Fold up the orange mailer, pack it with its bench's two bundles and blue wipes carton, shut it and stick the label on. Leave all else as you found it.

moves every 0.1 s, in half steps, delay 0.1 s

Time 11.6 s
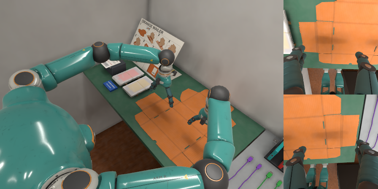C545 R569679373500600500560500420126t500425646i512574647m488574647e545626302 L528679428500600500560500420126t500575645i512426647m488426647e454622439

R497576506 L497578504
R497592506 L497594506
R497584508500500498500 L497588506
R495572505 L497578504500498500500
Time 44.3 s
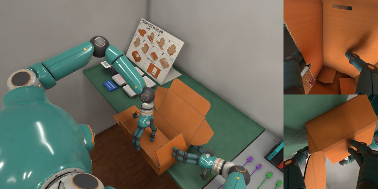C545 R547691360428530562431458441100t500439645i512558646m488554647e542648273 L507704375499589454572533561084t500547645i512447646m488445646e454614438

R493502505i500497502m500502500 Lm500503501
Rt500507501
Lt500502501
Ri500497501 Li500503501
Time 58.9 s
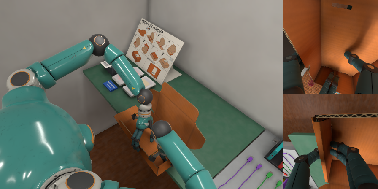C545 R534703351523597500440514579004t500483644i512505646m488503645e546635283 L507705375503590457574527562081t500544644i512447647m488446646e454611437

R507498495518500515500
R507498495516500513500t500517493i500481490m500484492e493484454
hold
R504500499498500500500
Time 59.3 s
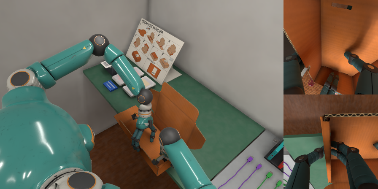C545 R534703350513598512439498579004t500485643i512506647m488505646e544633272 L507705375503590457574527562081t500544644i512447647m488446646e454611437

R502500498492500497500i500480489m500482490
R504500499493500495500
R504500499
R504500499496502497500
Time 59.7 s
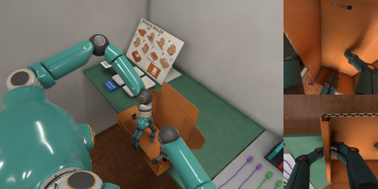C545 R534703351515598509438502579004t500484644i512506647m488505646e544633274 L507705375503590457574527562081t500544644i512447647m488446646e454611437

hold
hold
R505504497491500494500
R505506497484500487500
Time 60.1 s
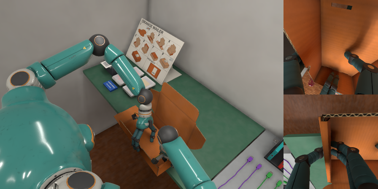C545 R534703351517598508439504579004t500484644i512506647m488505646e545633275 L507705374503590457574527562081t500544644i512447647m488446646e454611436

R505510497480502485500
R505512495480502487500t500512495i500484492m500486493
R507512493487500492500t500504498i500495498m500496498
Rt500500499i500501500m500501500
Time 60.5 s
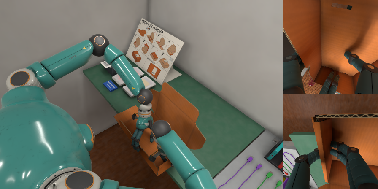C545 R534703351526597496440519578005t500483644i512506647m488504645e545635283 L507705374503590457574527562081t500544644i512447647m488446646e454611436

R507510493t500499499i500502500m500503500
Rt500497500i500503500m500503500
Rt500496501i500503500m500503501
Rt500493501i500513499m500514500
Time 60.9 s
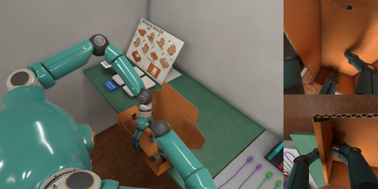C545 R534704350526596495440520577011t500481643i512510647m488509646e546635284 L507705374503590457574527562081t500544644i512447647m488446646e454611436

Rt500495501i500514499m500516500
Rt500499501i500512499m500514500
Rt500502501i500503500m500504501
Rt500502501m500499501
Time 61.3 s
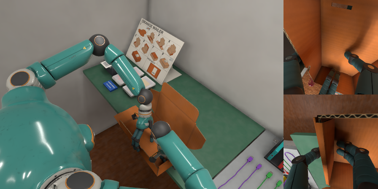C545 R535704350526596495440521577030t500477645i512524646m488524646e546635284 L507705374503590457574527562081t500544644i512447647m488446646e454611436

Ri500497500
R502496500i500498500m500498500
R502470500502500502500
R502442500503500505500
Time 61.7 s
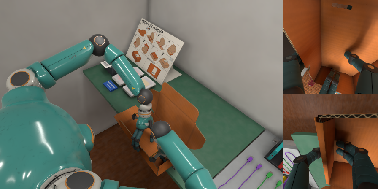C545 R535703350526596495440521577026t500478646i512521646m488522647e546635284 L507705374503590457574527562081t500544644i512447647m488446646e454611437

R507432495506500511500
R512436490507502519500
R519458485507502530500
R521482483507502532500
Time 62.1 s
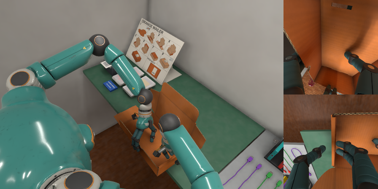C545 R536689348516599499439510579026t500478646i512521646m488521647e545628278 L507705374503590457574527562081t500544644i512447647m488446646e454611437

R514504490505502521500
R505516497e499498494
R502520500
R502524498
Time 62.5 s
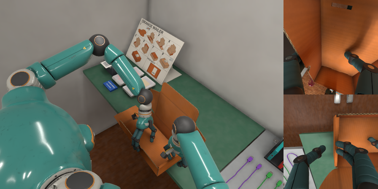C545 R537689346503600503439499579026t500478646i512520645m488521647e544626271 L507705374504590457574527562081t500544644i512447647m488446646e454611437

R505524497i500502502
Ri500503504
hold
R505520495496500497500i500504505
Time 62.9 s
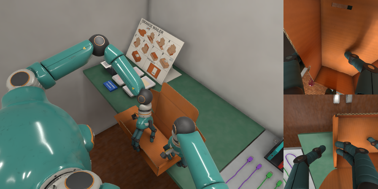C545 R537689347502600504439498579025t500478646i512519644m488521647e544626271 L507705374504590457574527562081t500545644i512447647m488446646e454611437

Ri500505505
Ri500505505
Ri500506505
Ri500506505
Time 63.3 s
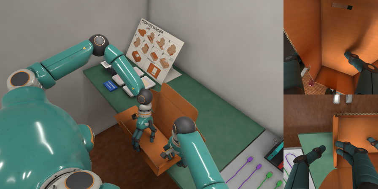C545 R537689347502600503439498579025t500478646i512519645m488521647e544626271 L507705374504590457574527562081t500545644i512447647m488446646e455611437

R504512501497498495500i500506505m500499500
R500490510499496494500i500507505
R495478534502488490500t500503499i500502501m500498499
R483482566506478487500t500501500i500498498m500498500
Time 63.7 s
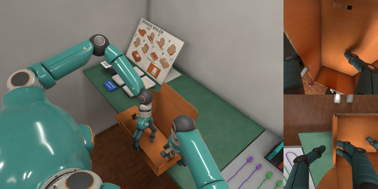C545 R537687348504600504437500578027t500478646i512523649m488521647e544625272 L507705374503590457574527562081t500544644i512447647m488446646e454611437

R476496587511472484500t500501500i500494497m500499500
R477508592511470484500t500504499i500493498m500497499
R482530574508474487500t500501500i500498499m500499500
R489566541505486493500t500505499i500496499m500496499
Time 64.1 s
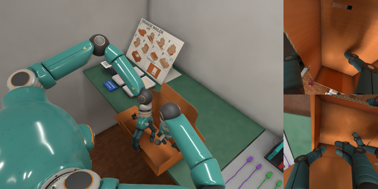C545 R532687367514598512422503563019t500481645i512517646m488518646e546628286 L507705374503590457574527562081t500544644i512447647m488446646e454611437

R498584514503494496500t500499501i500502501m500500501e496540510
R502578502i500502501
R502560500
R500540500t500499500i500501500
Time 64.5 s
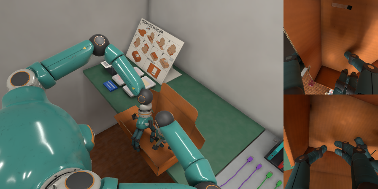C545 R531703370515598514419504559020t500481646i512518647m488518647e546636291 L507705374503590457574527562081t500544644i512447647m488446646e454611437

R502526500
R502522500
R502524498
R505522497
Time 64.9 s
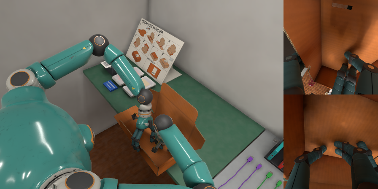C545 R531707371515598515419503559019t500481645i512516644m488518647e545640291 L507705374503590457574527562081t500545644i512447647m488446646e454611437

R507520495498502500500i500504504
Ri500505504
Ri500506505
L492516499
Ri500507505 L490502498
